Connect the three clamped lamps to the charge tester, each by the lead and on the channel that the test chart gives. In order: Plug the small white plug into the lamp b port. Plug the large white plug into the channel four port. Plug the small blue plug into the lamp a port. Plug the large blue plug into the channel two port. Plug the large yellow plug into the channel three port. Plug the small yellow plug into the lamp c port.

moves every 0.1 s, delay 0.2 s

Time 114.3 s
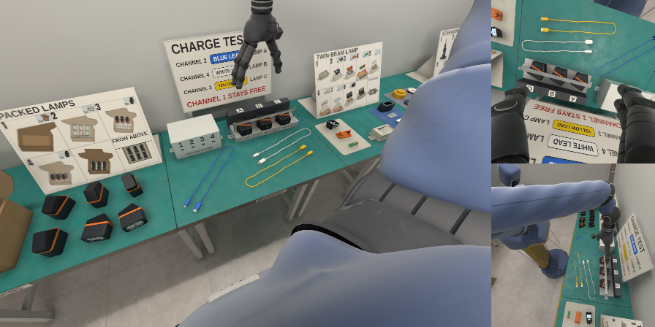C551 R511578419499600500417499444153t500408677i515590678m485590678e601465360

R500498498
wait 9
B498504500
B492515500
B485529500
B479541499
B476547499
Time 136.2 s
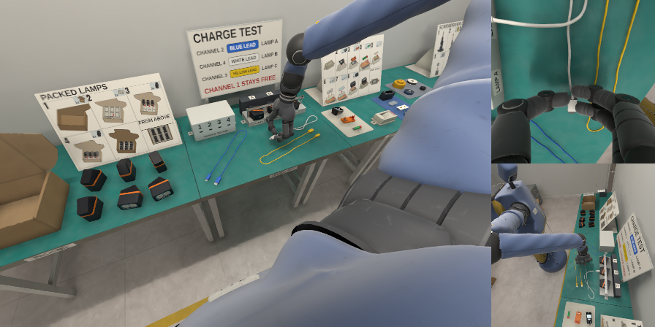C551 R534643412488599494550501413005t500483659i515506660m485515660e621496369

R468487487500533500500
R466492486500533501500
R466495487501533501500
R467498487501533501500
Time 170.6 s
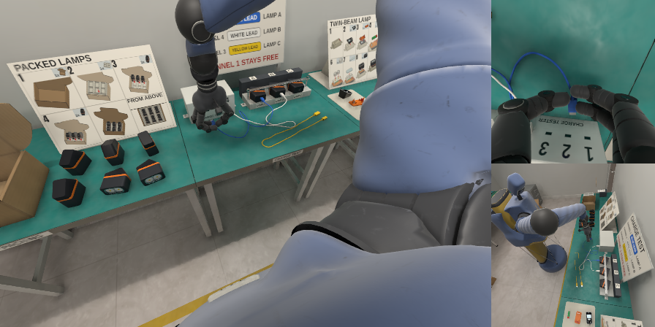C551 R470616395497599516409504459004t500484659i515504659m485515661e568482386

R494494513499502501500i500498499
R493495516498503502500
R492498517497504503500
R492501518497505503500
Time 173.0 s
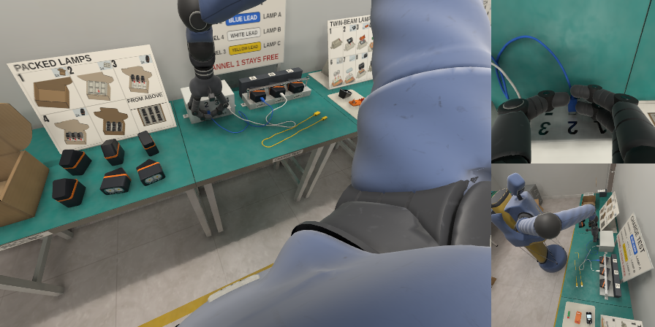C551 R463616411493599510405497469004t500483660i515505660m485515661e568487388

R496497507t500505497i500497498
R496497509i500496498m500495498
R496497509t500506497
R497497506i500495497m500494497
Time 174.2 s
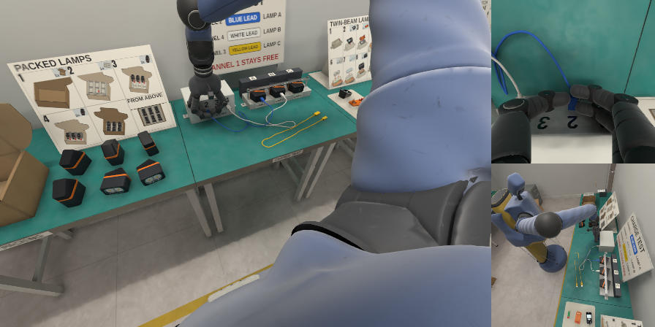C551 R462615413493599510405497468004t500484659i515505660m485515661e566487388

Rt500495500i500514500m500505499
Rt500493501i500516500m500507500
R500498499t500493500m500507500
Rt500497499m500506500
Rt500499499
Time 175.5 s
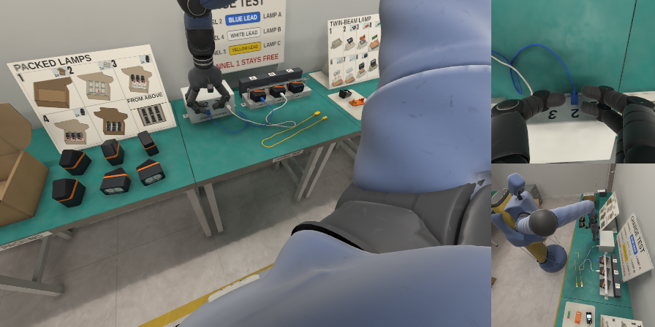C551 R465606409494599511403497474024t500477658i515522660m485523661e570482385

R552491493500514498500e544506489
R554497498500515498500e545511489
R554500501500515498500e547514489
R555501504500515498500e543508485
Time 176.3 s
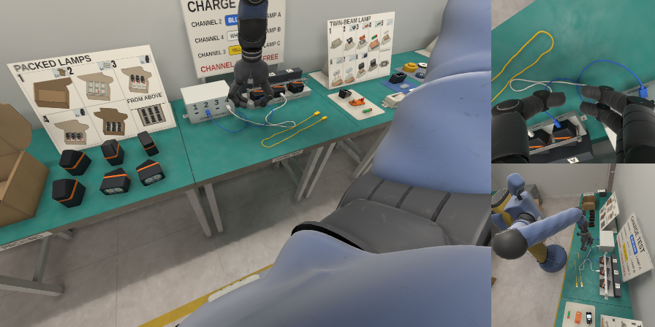C551 R507601407500599512401499515023t500477658i515522660m485522660e605484373

R553504513500515498500e526496479
R553505513500514498500e527503482
R553504513500514497500e523501483
R553505514500515498500e521500483
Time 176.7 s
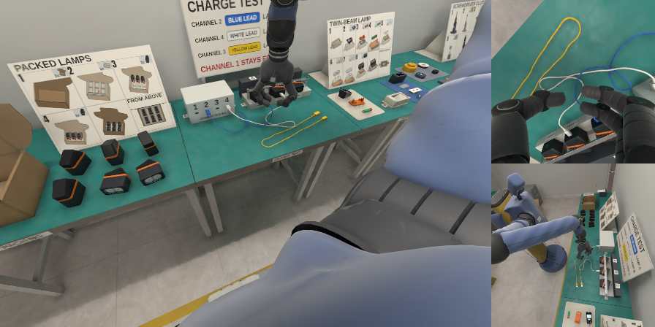C551 R529604412504599510406500534023t500477658i515522660m485522660e617481363

R552505515500515498500e520502484
R552505516500515498500e514497485
R551506516500514497500e512498487
R549504516500514497500e513505491
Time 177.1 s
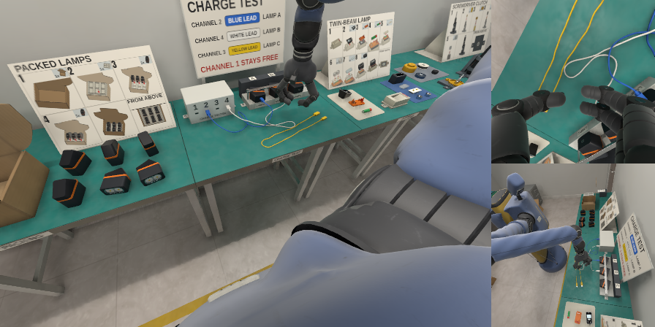C551 R551607419507599508415502553023t500477658i515522660m485522660e627482355

R543506514500514498500e514512495
R536505512500513498500
R527504508500511498500
R516501505500507499500
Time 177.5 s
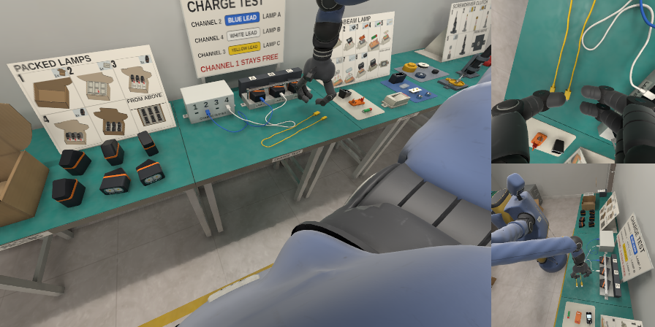C551 R570609425510599505428504569023t500477658i515522660m485522660e633483350

R507499501501503499500
hold
hold
R499499499
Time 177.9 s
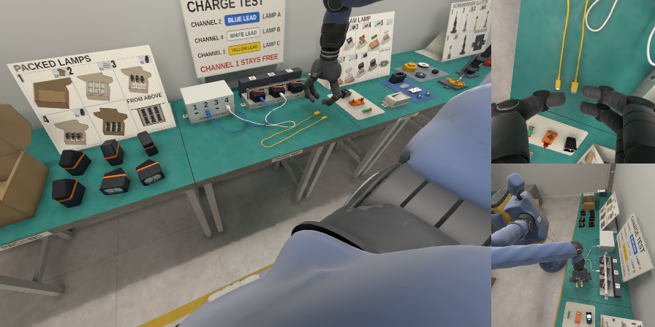C551 R576611427512599504434504575023t500477658i515522660m485522660e636485349

R499505499
R498516499500501500500
R498525499
R498528499500501500500
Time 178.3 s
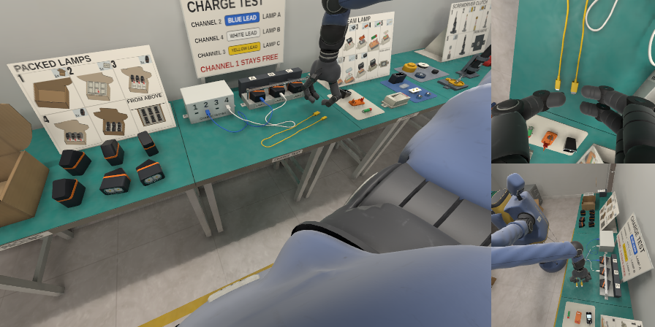C551 R576612427512599505434505575023t500477658i515522660m485522660e635485350

R499525498501502500500
R499520498
R499515498
R499510499
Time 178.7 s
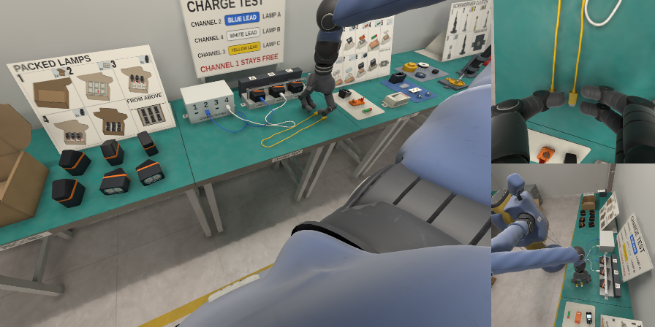C551 R576624427513599504436505577023t500477658i515522660m485522660e635491354

R499505499
hold
Rt500500501
hold
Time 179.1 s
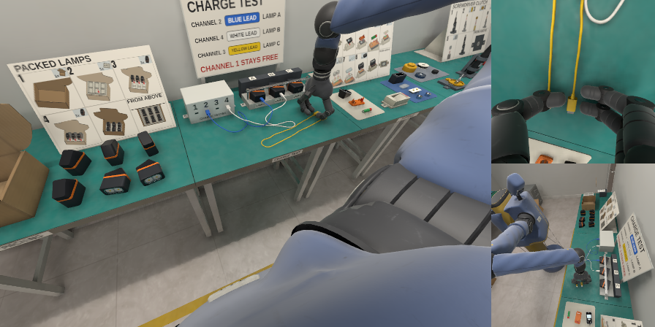C551 R575628428513599504436505577022t500477658i515521659m485522660e635494356

R500501498
Ri500502502
R500501498500500500500t500499501
Ri500502503
hold
Rt500499501i500503503
hold
Rt500499501
Ri500504503
Rt500499501i500504504
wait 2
Ri500505504
Rt500504500i500499503m500495500
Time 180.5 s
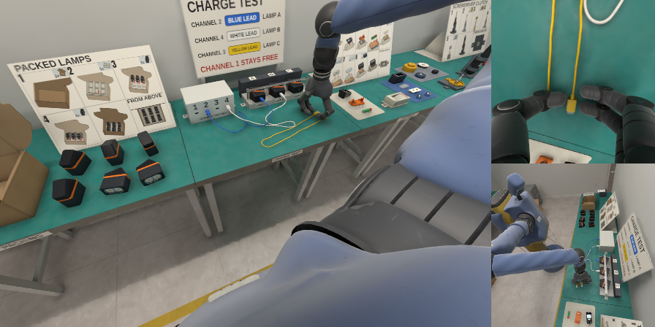C551 R575628428512599504437504577022t500477659i515520659m485522660e635494356

Rt500505499i500496501
Rt500505500m500495500
Rt500504500i500496501m500494500
Rt500503500i500496501m500494500
R501501498t500504499i500496501m500494499
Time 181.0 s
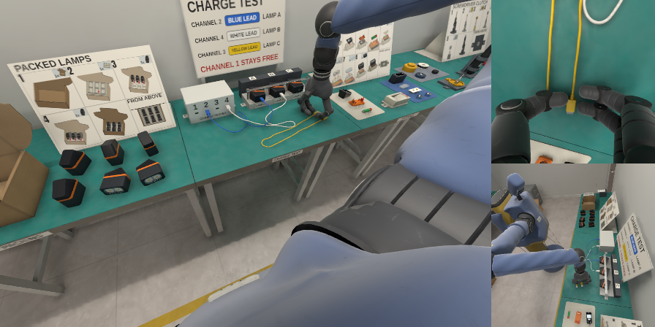C551 R575628428512599504437504577014t500481659i515518659m485518660e636494356

Rt500499499i500496501m500500499
Ri500496501
Ri500496501
hold
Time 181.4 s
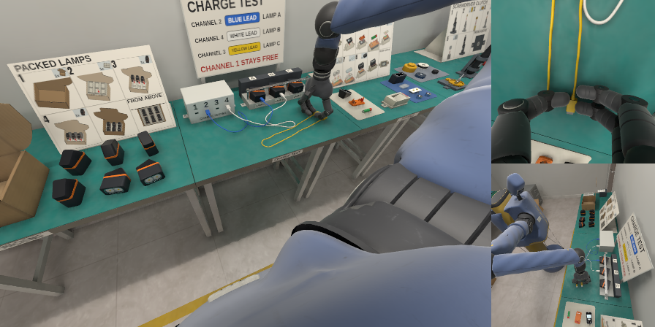C551 R575628428512599504437504577009t500483659i515513659m485514661e635494356

Ri500497501
Ri500497501
hold
Ri500497501
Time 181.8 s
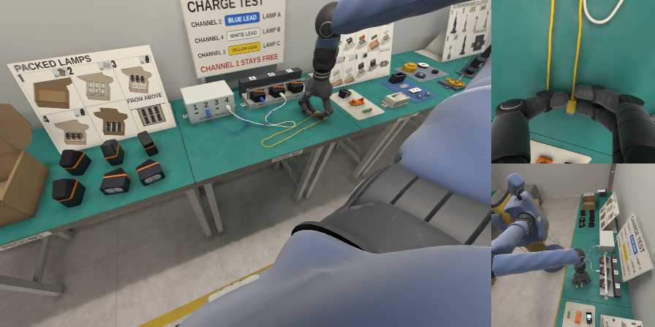C551 R575628428512599504437504577008t500482658i515510659m485515660e636494356

hold
Ri500497501
hold
Ri500497501
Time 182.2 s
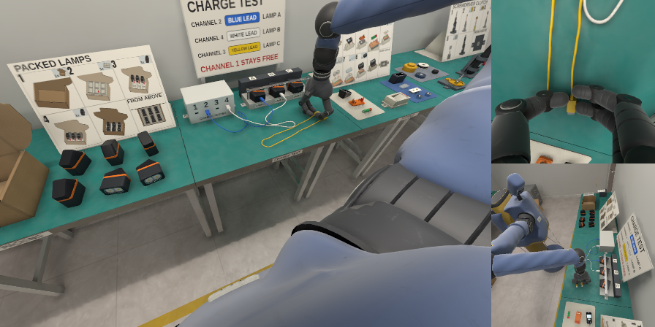C551 R575628428512599504437504577007t500481658i515507658m485515660e635494356

Rt500501500i500500501
Rt500503499m500498499
Rt500505498m500497499
hold
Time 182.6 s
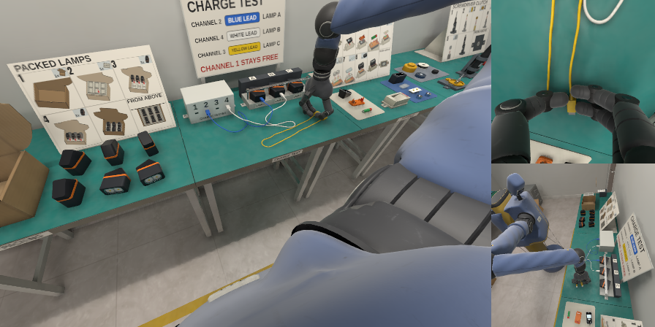C551 R575628428512599504437504577006t500481658i515505659m485515660e635494356

R501500499500499500500i500499500
Rt500505498i500498500m500496499
R501499499500499499500
R500496499500498499500m500495498
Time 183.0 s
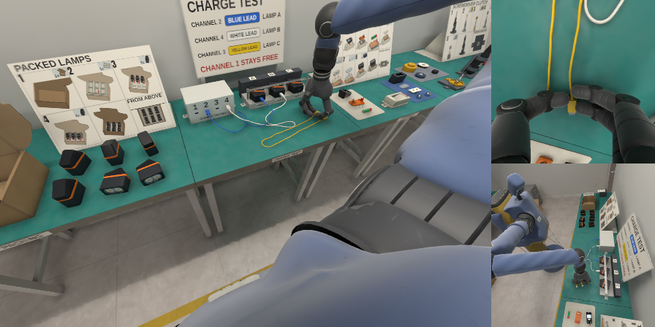C551 R575628428512599504436504577005t500483658i515506659m485515660e636494356

R500492499500497499500
R500485498501497500500t500506498i500497499
R498479497501496500500t500506497
R492474495500491500500i500496498
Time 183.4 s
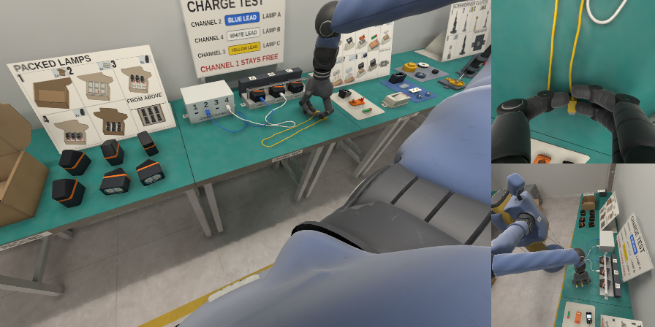C551 R576627427512599504434505575005t500483659i515506660m485514660e635493356

R484470493500486499500e492480495
R471472488500484499500e487479498
R460477483500484500500e483481503
R454484481500484500500
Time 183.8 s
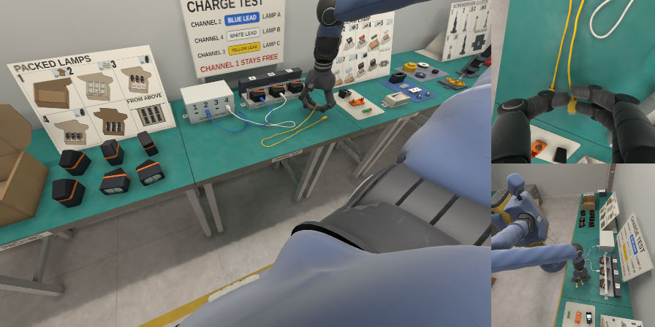C551 R572617426512599507425504566004t500483659i515505660m485514660e634487352

R452489481500484500500
R451493480500483500500
R450495480500483501500
R451496480500484501500
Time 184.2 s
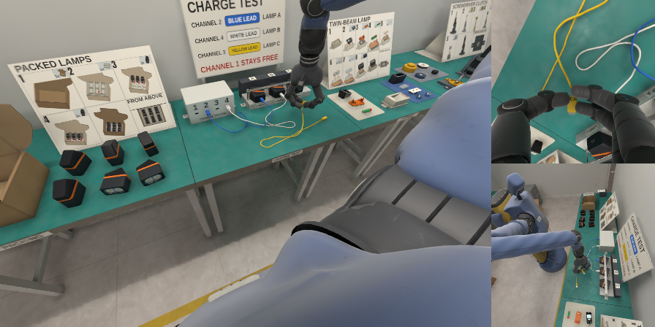C551 R554610419511599510412505547004t500483659i515505660m485514660e625479354

R450497481500484501500
R451498481500484501500
R450499481500484501500
R450501482500484501500
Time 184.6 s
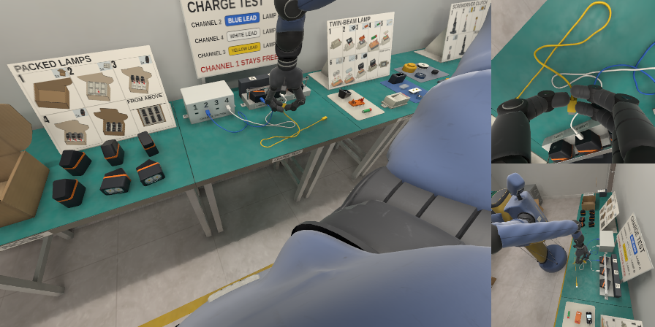C551 R534609412509599513403505525004t500483659i515505659m485514660e612472359

R450501483500483502500
R450503483500483502500e472504517
R450503483500484501500e475514523
R450505485500484501500e478524528
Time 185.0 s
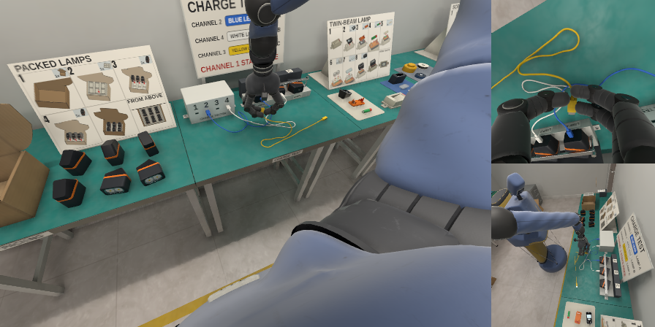C551 R513610405506599515400505502004t500483659i515505659m485514660e596466365

R451506488500484501500e475520525
R455508490500483502500e477522524
R461508494501484502500e481520520
R473507500501487501500e488516515
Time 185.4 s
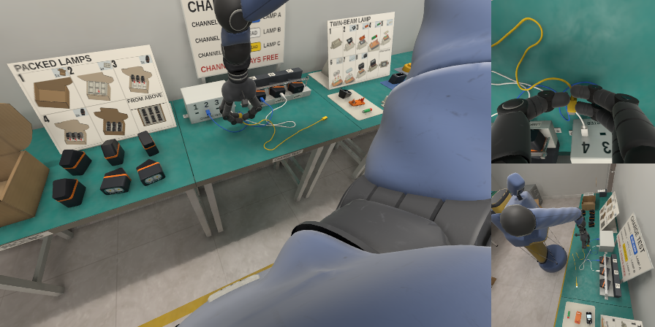C551 R492612399502599516403505478004t500483659i515505659m485514660e583471374

R482505504500490501500e492510509
R491502504500494501500
hold
hold
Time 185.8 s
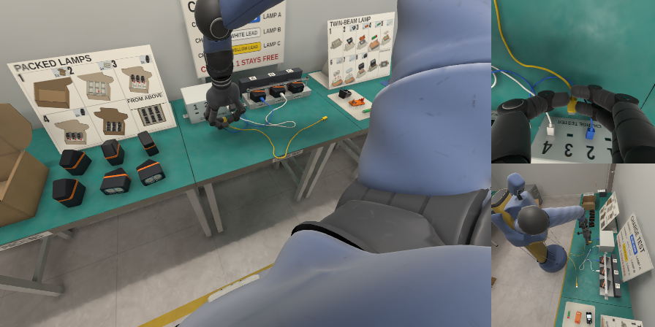C551 R480615398498599516409505460004t500483659i515505659m485514660e575476380

hold
R496496509499501500500
R492494520498502500500
R490498526497503500500
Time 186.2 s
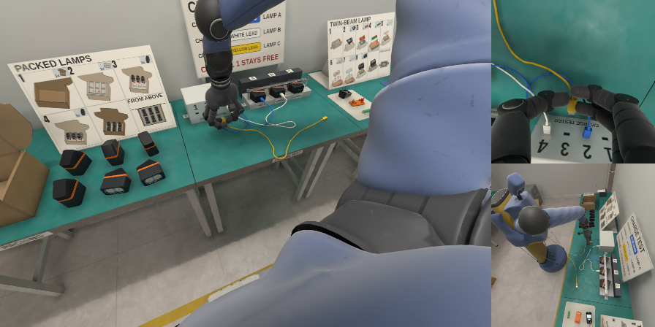C551 R479616399497599517409504458004t500483659i515505659m485514660e575477381

R491503526497504500500
R492503521497504499500
R494500514498503500500
R496498506499502500500
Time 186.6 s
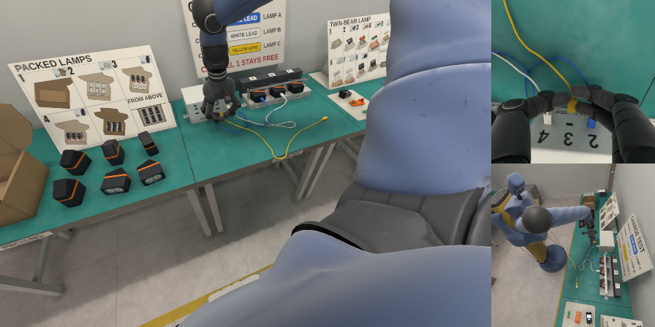C551 R476616409498599512408503461004t500483659i515505659m485514660e572478382

hold
hold
hold
R500498501
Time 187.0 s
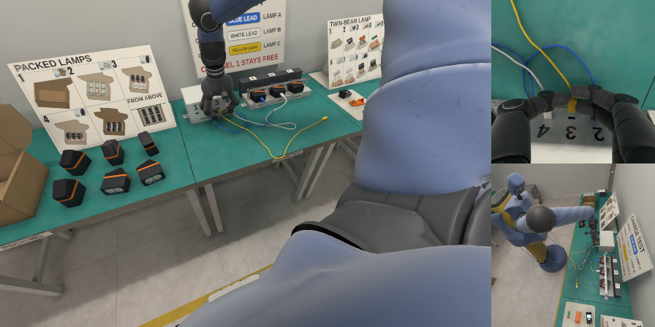C551 R474616413498600510407502464004t500483659i515505659m485514660e569479383

R499498503
R498498503
R498499502
R498499502
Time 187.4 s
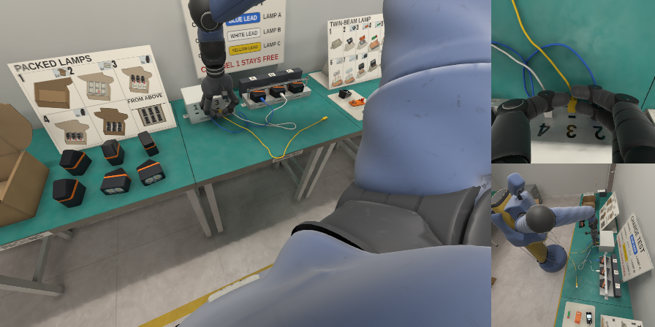C551 R474616413498599510407502464004t500483659i515505659m485514660e569479383

R499498502
hold
hold
hold
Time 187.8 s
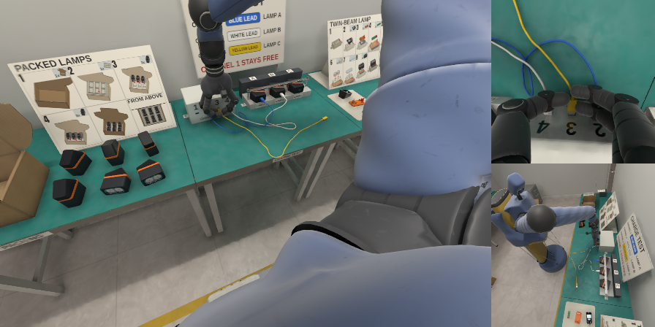C551 R473616415498599510407502464004t500483659i515505659m485514660e569479383

R499499499
hold
R498498502
R497497504
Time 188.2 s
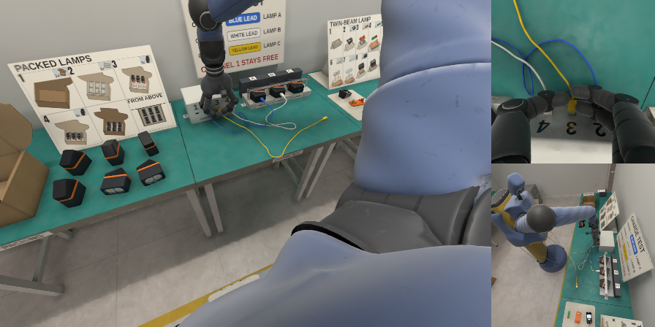C551 R473616415498599510407502464004t500483659i515505659m485514660e568479383

R497497506
R496497507
R496497508
R496498509
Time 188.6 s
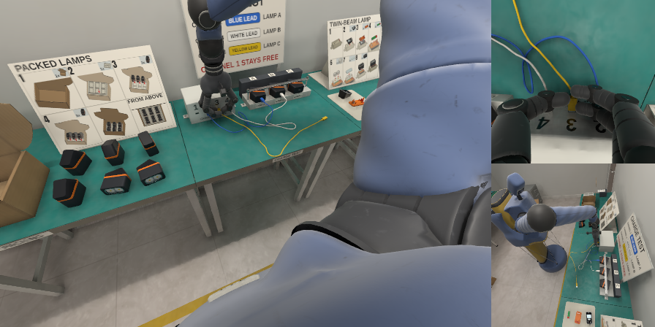C551 R473615417498600510407502464004t500484659i515505659m485515661e568479384

R497498506
R497498505501500500500
R498499502
R499500499e502505502
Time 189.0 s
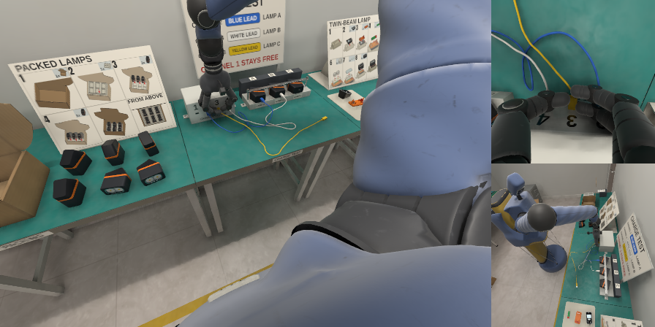C551 R472615418499600510407502464004t500484658i515505659m485515661e566479384

R500500498e503505502
Re501504502
hold
hold
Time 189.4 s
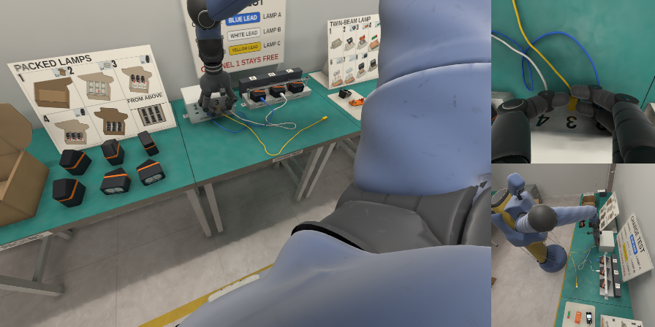C551 R472615417498599510407502464004t500484659i515505660m485515660e567479384

Rm500494498
Rt500503498i500502499m500497498
Rt500497500i500510500m500503499
Rt500494500i500515501m500506500
Rt500493500i500514501m500507500
hold
Rt500498500m500502500
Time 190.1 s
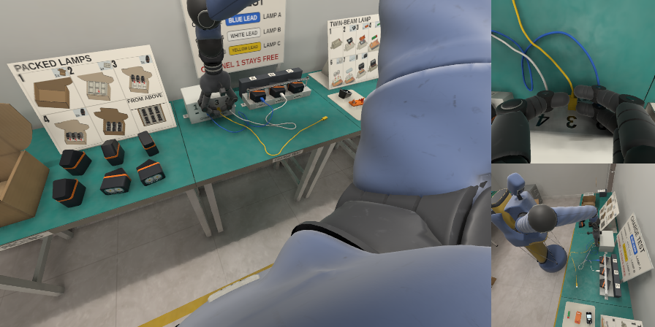C551 R472615417499599510407502464012t500481658i515513660m485517660e567479384

Ri500501500m500501500
R500497498
R501490496500501500500
R503482493500503500500
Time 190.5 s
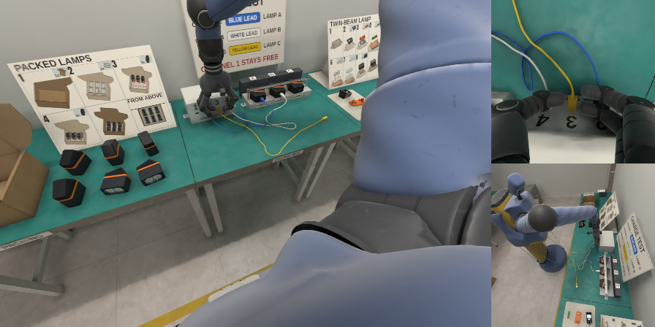C551 R472615417499599510407502464023t500477658i515522660m485521660e567479384

R507473488500505500500
R514469483500508500500
R528472481500512500500
R543478480500515500500e545500486
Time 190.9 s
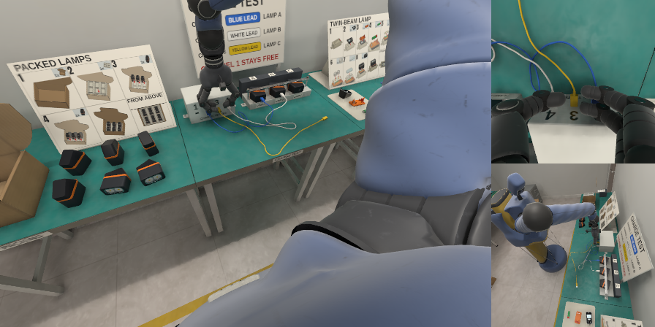C551 R475608414499599510405502469023t500477658i515522660m485522660e570476381

R553487484500516500500e552508487
R557494489500517499500e554513488
R558499494500517499500
R556502498500516499500
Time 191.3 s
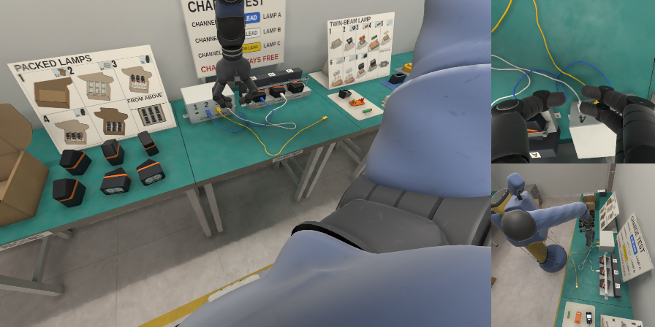C551 R493600407500599511401501490023t500477658i515522660m485522660e588474375

R557503501500516499500
R558504503500517499500
R558504505500518499500e550533485
R557505506500517499500
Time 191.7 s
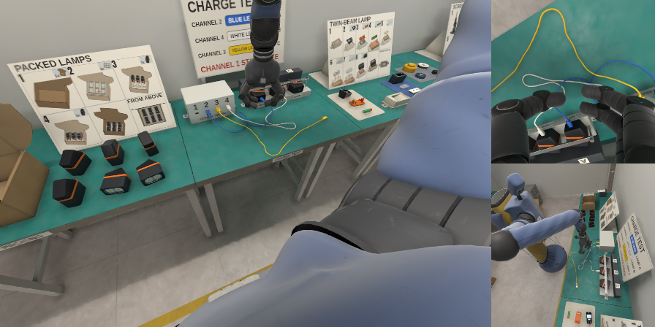C551 R517602407502599511401501514023t500477658i515522660m485522660e611482368

R557506507500517499500
R557505508501517498500
R550505508501515498500
R544505507501513498500e525519484
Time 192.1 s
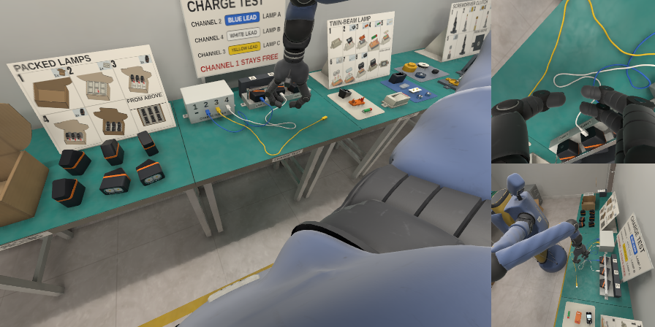C551 R541604410503599509407500538023t500477658i515522660m485522660e632497361

R541504507501512498500e519505482
R541503508501512498500e517500481
R542505508500512499500e515497480
R542506508500514499500e511487479
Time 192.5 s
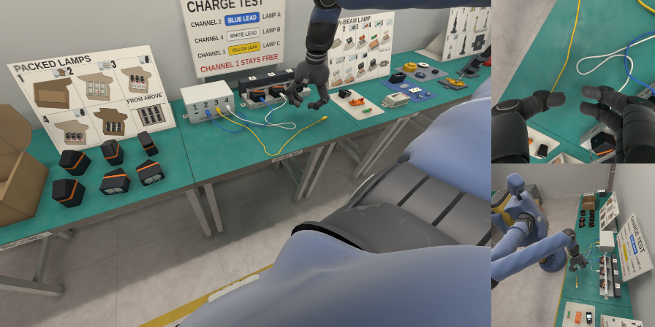C551 R559607413506599509416500554023t500477658i515522660m485522660e645506353

R541505509501516499500e504475479
R535504507501515499500e499471482
R528503505501512499500e496472486
R518501503501507499500e496481492
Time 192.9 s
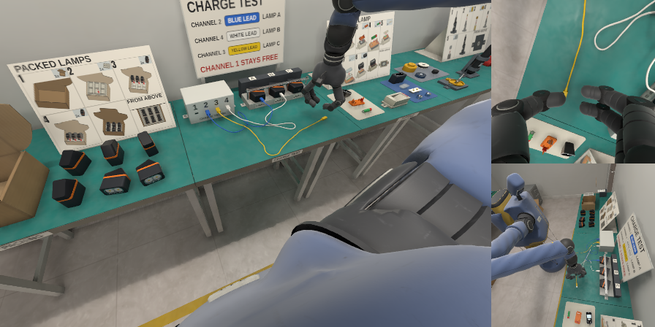C551 R576610417508599508429500570023t500477658i515522660m485522660e649501344

Re498492497
R502499499500501500500
R500499499
hold
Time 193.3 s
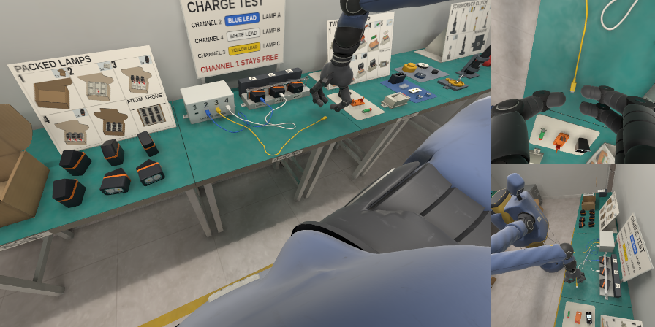C551 R582611419509599507435501576023t500477658i515522660m485522660e648492340

R498504499501500500500t500502500i500499500m500499500e498499502
R498515498501501500500t500504499i500498499m500498499e493494505
R499524498501502500500t500501500i500499500m500499500e492497508
R499527498501502500500t500502499i500498499m500498499
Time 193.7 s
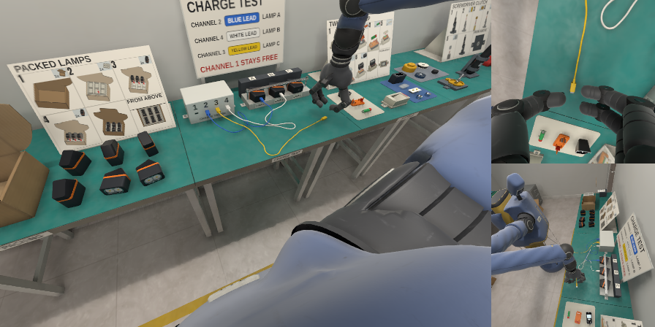C551 R582613419509599507436500577022t500478658i515521660m485521660e647492340

R499526498501502500500t500499500i500501500m500501500
R499521498501502501500t500501500i500499500m500499500
R499515498t500502499i500498499m500498499
R499509498t500504498i500496499m500497499
